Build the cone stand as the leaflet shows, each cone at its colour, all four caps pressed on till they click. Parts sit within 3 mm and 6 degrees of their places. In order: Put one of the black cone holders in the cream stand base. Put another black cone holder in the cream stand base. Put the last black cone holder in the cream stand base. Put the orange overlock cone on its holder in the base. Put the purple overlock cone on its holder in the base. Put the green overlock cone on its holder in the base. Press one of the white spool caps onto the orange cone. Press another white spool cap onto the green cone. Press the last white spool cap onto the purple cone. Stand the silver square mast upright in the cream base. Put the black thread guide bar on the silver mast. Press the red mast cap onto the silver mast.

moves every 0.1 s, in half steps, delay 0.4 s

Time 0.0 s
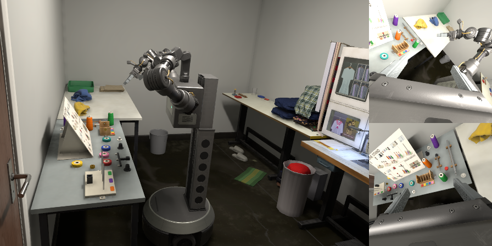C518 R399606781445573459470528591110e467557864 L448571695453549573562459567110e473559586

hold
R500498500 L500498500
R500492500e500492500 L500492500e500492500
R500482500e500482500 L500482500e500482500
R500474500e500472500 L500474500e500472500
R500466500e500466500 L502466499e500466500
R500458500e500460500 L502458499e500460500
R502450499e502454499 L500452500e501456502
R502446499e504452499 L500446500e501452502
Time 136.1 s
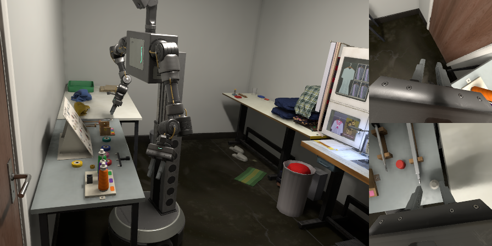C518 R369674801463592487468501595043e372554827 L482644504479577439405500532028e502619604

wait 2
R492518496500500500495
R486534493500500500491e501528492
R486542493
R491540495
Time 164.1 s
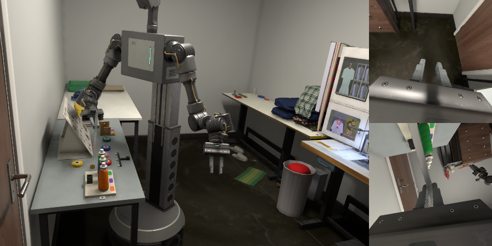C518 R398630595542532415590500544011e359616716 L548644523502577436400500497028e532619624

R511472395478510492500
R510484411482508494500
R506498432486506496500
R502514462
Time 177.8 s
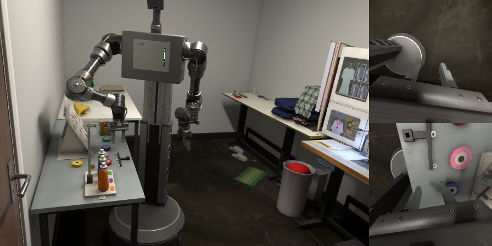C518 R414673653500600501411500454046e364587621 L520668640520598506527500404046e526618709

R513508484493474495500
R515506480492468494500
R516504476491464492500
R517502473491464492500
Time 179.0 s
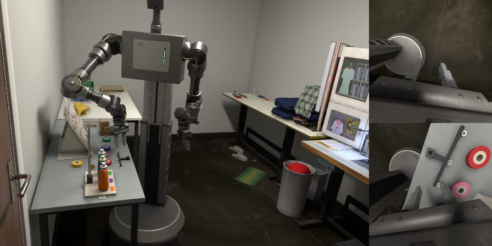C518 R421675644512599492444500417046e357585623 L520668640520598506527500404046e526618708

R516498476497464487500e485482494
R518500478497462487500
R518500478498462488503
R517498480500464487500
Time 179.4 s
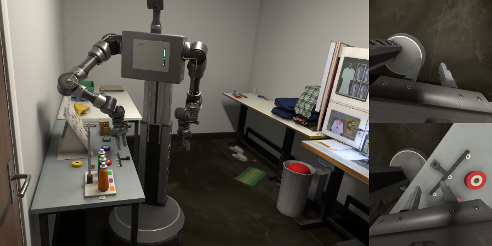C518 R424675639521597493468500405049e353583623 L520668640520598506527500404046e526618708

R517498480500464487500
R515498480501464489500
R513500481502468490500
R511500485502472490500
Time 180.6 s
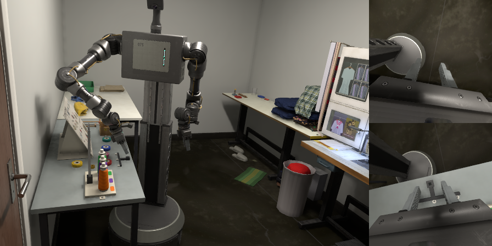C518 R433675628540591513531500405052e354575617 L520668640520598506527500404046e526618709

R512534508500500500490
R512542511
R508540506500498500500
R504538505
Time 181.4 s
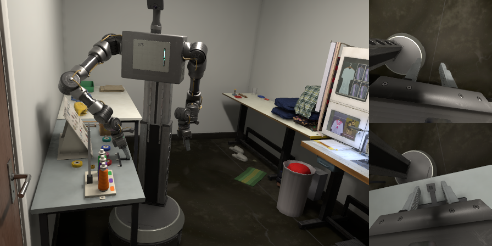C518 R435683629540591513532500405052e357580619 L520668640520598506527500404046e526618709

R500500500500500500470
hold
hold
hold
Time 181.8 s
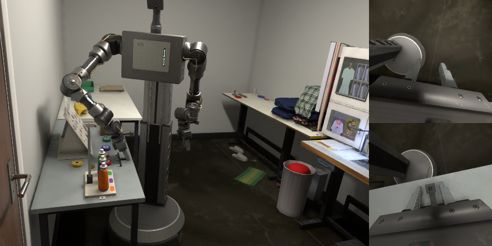C518 R435687630540591514532500405042e359583620 L520668640520598506527500404046e526618709

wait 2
R500476500
R502452499500502500500
R502436490501510502500
R502438480500520503500e484462484
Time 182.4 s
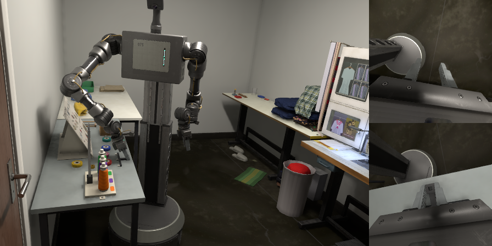C518 R435687630540591514532500405021e359583620 L520668640520598506527500404046e526618709

R503450466500528503500
R507466458500534503500
R507476452500536503500
R506478451500536503500
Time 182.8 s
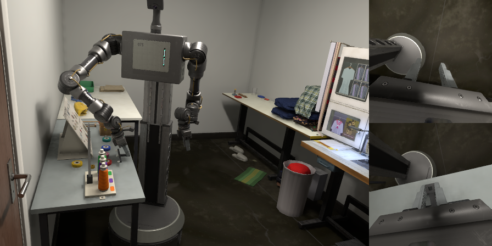C518 R435679629540591512529500404021e356579618 L520668640521598506527500404046e526618708

R506482456500530503500
R504486468498524501500
R503492482498514501500
hold
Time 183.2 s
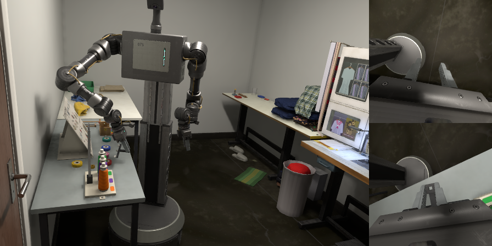C518 R436671622540591504510500401021e354574616 L520668640520598506527500404046e526618708

hold
hold
R501494489500510500500
R501488473501522502500
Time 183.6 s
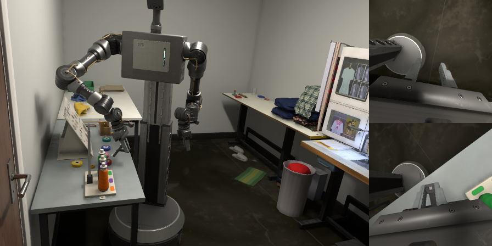C518 R437668614539592496490500401021e354573616 L520668640520598506527500404046e526618708

R501478460501532502500
R500472456501536502500
R497468456500538503500
R493466457500538503500
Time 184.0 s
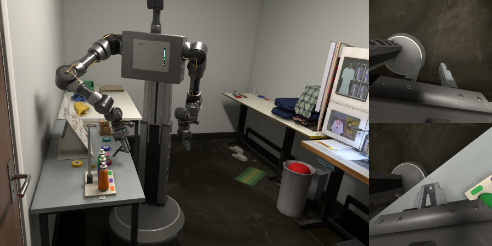C518 R437667613539592495487500401021e354573616 L520668640521598506527500404046e526618708

R490464459501540502500
R489462462501540502500
R486462467501540502500e507470484
R484460469501540502500
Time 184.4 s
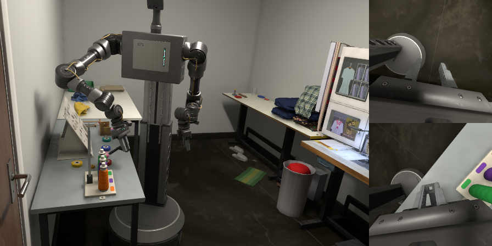C518 R436662604535593486463500407021e355570614 L520668640520598506527500404046e526618708

R483460473501540502500
R481458474501540502500
R478458477498540501500
R478460479500540500500
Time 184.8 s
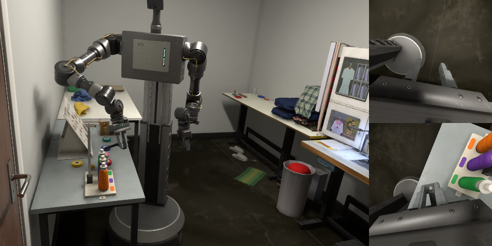C518 R434654596529593478438500421021e355565611 L520668640521598506527500404046e526618708

R479460481500540500500
R479460478501540502500
R481460477501538502500
R482462478500540500500
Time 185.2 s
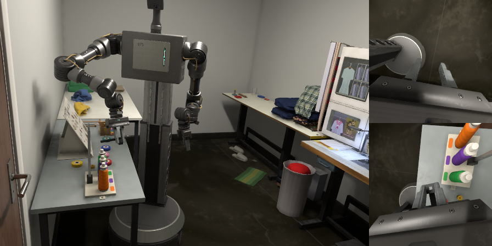C518 R430646591521593471419500442021e356559609 L520668640520598506527500404046e526618708

R481462477500540500500e526446478
R481464477498540501500e535430474
R482462476498540501500e539424475
R485464476500540500500e540422480
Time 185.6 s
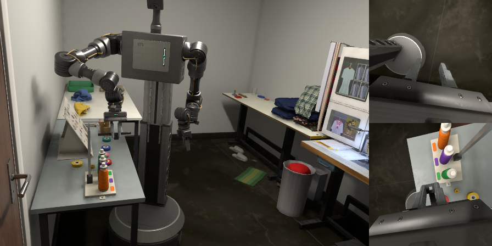C518 R425638587512593466406500467021e359553605 L520668640521598506527500404046e526618708

R485464476500540500500e540426482
R484466474498540501500e542432488
R484466474498540501500e538442492
R486466473500540500500e535450495
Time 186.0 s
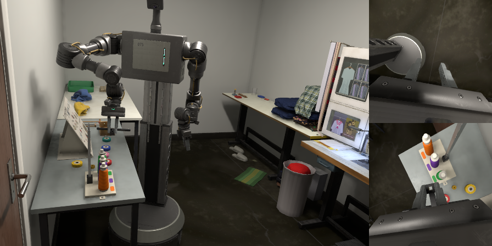C518 R422630582502593463400500495021e365540601 L520668640521598506527500404046e526618708

R487468475500540500500e534446498
R488468473498540501500e537454498
R490468472498538501500e538458499
R490470472498540501500e540460501
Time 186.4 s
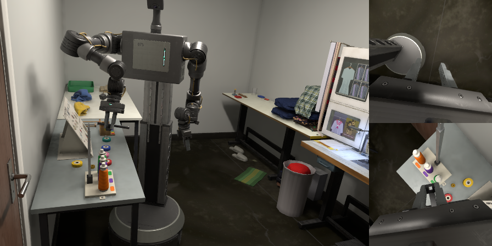C518 R418623577492593463403500523021e373526598 L520668640520598506527500404046e526618708

R490470472498538501500e535464502
R490470472498538501500
R490470472498540501500e530480501
R490470472497540503500e537474503
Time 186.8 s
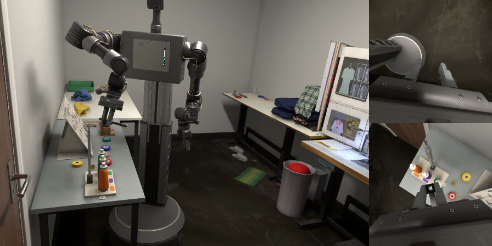C518 R416616571481592467413500550021e380517598 L520668640520598506527500404046e526618708

R490470472498540504500e539476504
R491470474500540503500e539480504
R492472475498538501500e541478505
R492474475498536501500e537486503
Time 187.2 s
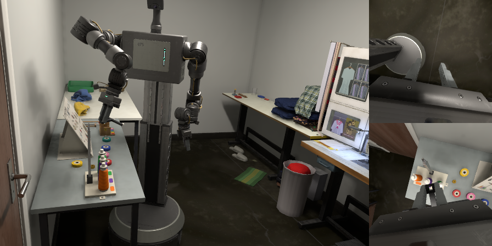C518 R414610565472592472430500572021e386511598 L520668640521598506527500404046e526618708

R488482473498530501500
R484496477498522501500
R482514484498512501500
R484522490
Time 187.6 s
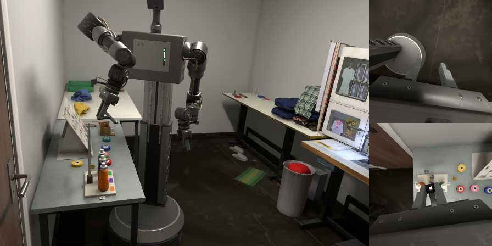C518 R412604560464591481453500588021e394506599 L520668640520598506527500404046e526618708

R489516496
hold
hold
hold
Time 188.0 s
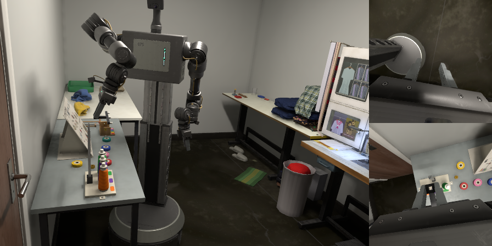C518 R409602556460591486468500595021e398508598 L520668640520598506527500404046e526618708

hold
hold
hold
R500500500
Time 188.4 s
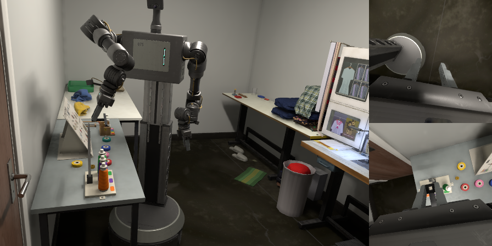C518 R407605555460591486469501595021e397509598 L520668640521598506527500404046e526618708

hold
R502500499
hold
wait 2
R483502496
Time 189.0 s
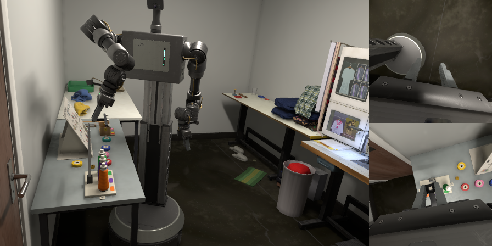C518 R407605555460591486469501595021e397509598 L520668640520598506527500404046e526618708

R471506490
R470512489
R479514494
R490516498
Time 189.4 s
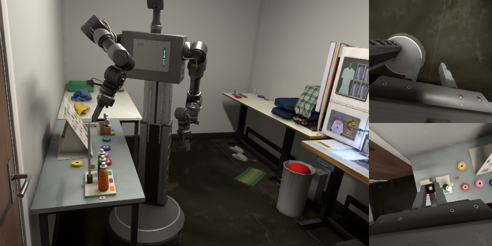C518 R407605554460591486469501595021e397509598 L520668640520598506527500404046e526618708

R497516500
R500518500
R500518500
R500520500
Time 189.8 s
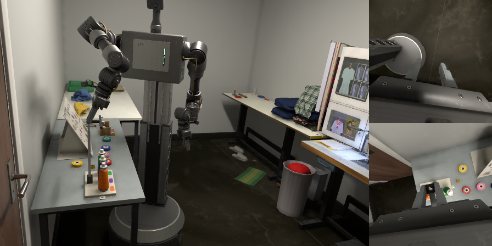C518 R402608553460591486469501595021e394511598 L520668640521598506527500404046e526618708

R500520500
hold
hold
hold
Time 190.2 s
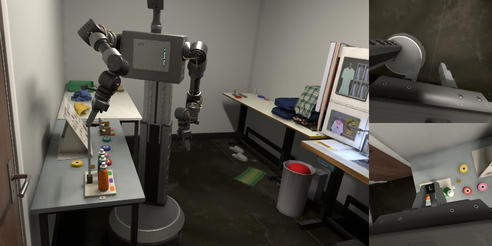C518 R402611553460591486469501595021e394514597 L520668640520598506527500404046e526618708

hold
hold
R500510500500502500500
R500520500500506500500
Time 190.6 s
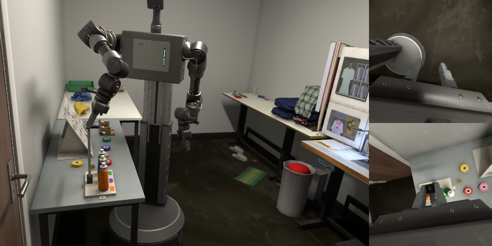C518 R402613553460591486469501595021e394516597 L520668640520598506527500404046e526618708

R500516500
hold
hold
hold
hold
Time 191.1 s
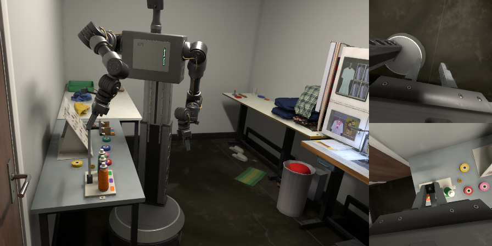C518 R402615553460591487471501596021e395518596 L520668640521598506527500404046e526618708

R500504500502500499515
hold
hold
hold
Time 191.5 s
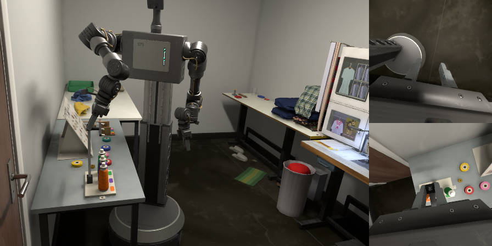C518 R402616553459590487472501596021e395518596 L520668640520598506527500404046e526618708

hold
hold
R505478503
R510458510
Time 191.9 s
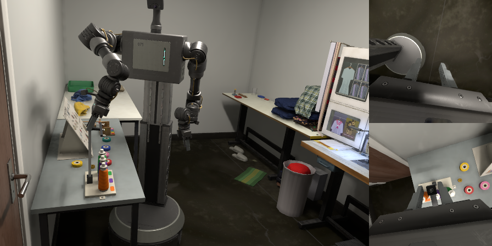C518 R402616553460591488472500596036e395518596 L520668640520598506527500404046e526618708

R512450534500504497500e491452508
R507456562502510496500e471448511
R499472587504516492500e462446513
R492490600504518489503e451460512
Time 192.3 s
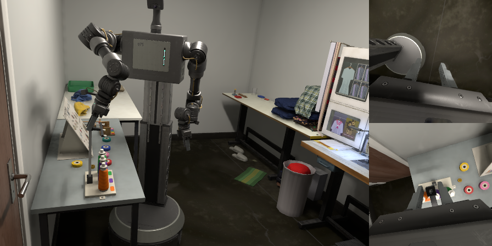C518 R402615553460591488472500596036e395517596 L520668640521598506527500404046e526618708

R486506605504518489500e444478510
R482514601502518490505
R478520583502516493500
R478522565502512493500
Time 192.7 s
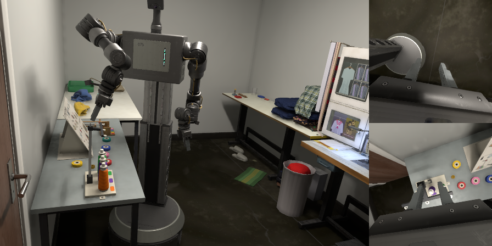C518 R404607561461592490476501597036e390507599 L520668640520598506527500404046e526618708

R487516537502508496500
hold
hold
hold
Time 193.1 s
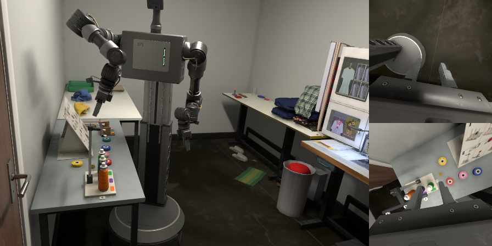C518 R401608583467594496489501599041e379505601 L520668640520598506527500404046e526618708

B500500498
B500500492
B500500483
B500500473
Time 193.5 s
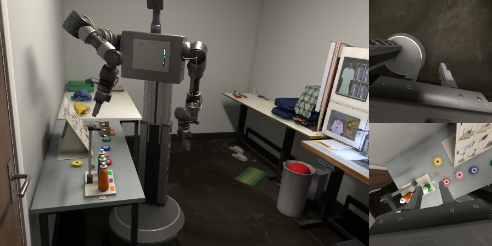C518 R399610588469595497493500600041e375506601 L520668640521598506527500404046e526618708

R496500501 B500500464
B500500456
L497500500 B500500448
B500500442
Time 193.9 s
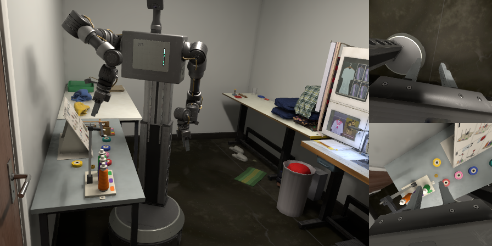C518 R398610589469595498494500600041e373506603 L519668639520598506526500403046e526618707

B500500436
R498500501 B500500431
B500500427
R500500503 B500500423
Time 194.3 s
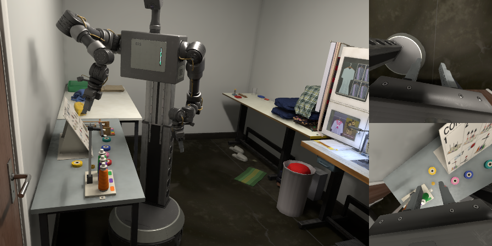C518 R383610599469595502508500600041e361506615 L510668631521598503512500401046e527618698

B500500420
B500500419
B500500420
B500500421
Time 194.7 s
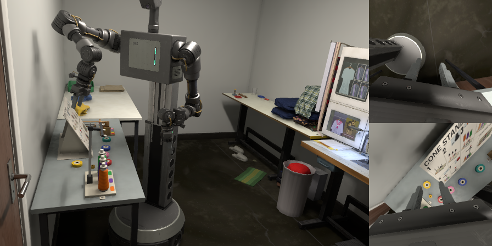C518 R364610618470595509529500596041e346506638 L495668623521598498491500400046e525618685

B500500423
B500500425
B500500430
B500500436
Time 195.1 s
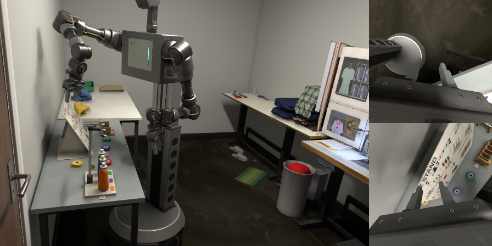C518 R347610644473595516551500586041e335506668 L475668617520598493467500406046e520618670

B500500440
B500500447
B500500455
R500500497 B500500464
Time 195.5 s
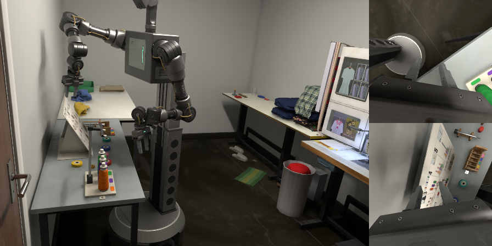C518 R338610672477595521569500572041e331506698 L457668616518598489447500415046e512618657

L502500499 B500500472
B500500481
B500500490
R500498497 L502500499
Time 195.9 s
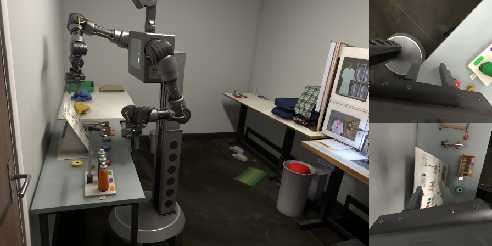C518 R335610693481595525580500560041e333506720 L443668618516598486433500425046e505618649

hold
hold
hold
hold
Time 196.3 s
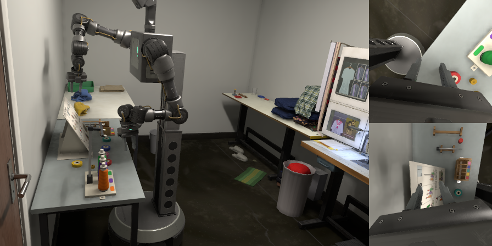C518 R335610700483595526584500554041e335506727 L438668619515598485429500430046e501618647

R510516518499504498500
R519532539495508497500
R528550560492514496500
R531560573491518495503
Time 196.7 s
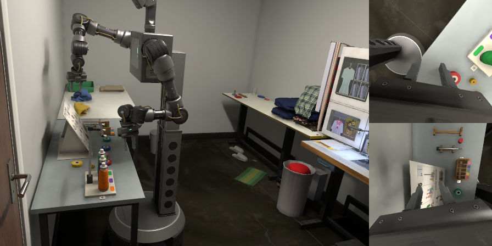C518 R335610700483595526584500554041e335506727 L438668619515598485429500430046e502618647

R534566578492518494500
R532570580493518495505
R527572576493518498500
R524574579496520498500e490580586
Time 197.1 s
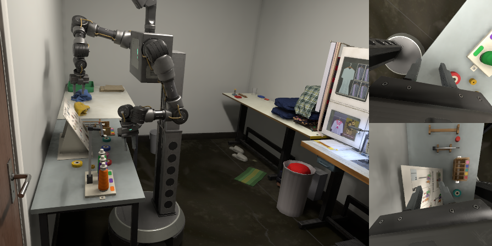C518 R339616706486596524587501550041e332511733 L439668619515598485429500430046e502618647

R519574580499520498500e496582586
R516576583500520500505e505580581
R512574581504518502500e510576572
R512574581507518502500e519582573
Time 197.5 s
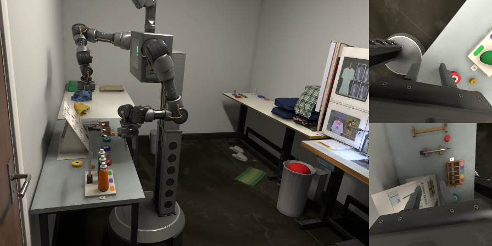C518 R345630722491598520592500538046e328523748 L438668619515598485429500430046e502618647

R514574579510518502500
R515574581510518502505e525568555
R514572579513518503500e524562545
R512570581514518501500e527562542
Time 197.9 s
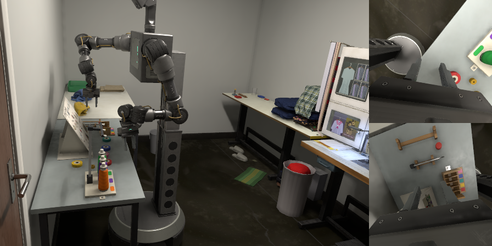C518 R349646739495598521597500525051e329540765 L438668619515598485429500430046e502618647

R509562570514516501500e529558538
R510550559511514501500e524546526
R507536543510510502500
R506526529507506502500
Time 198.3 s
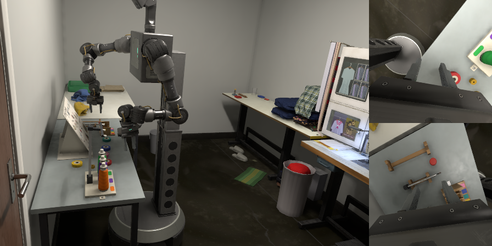C518 R352661756497596529599500512056e334555777 L439668619515598485429500430046e502618647

R501512514
hold
R500500500
hold
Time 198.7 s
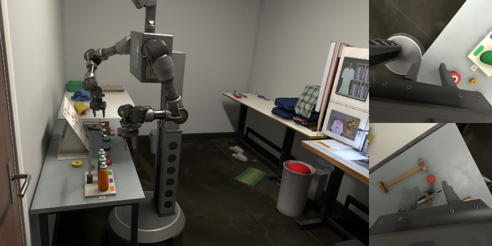C518 R354673769500593538600500502056e339564782 L438668619515598485429500430046e502618647

hold
R499516506500500500493e510514510
R500534513500502500490e520530517
R500544516e520532515
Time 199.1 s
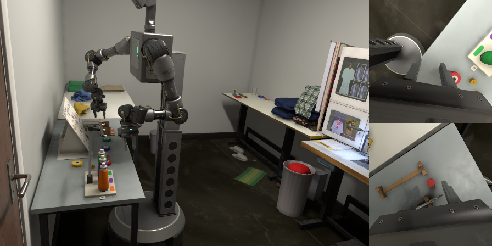C518 R354674771499592539600500501056e340566783 L438668619515598485429500430046e502618647

R499542511500500500500
R499536506
R501530502
R500518500
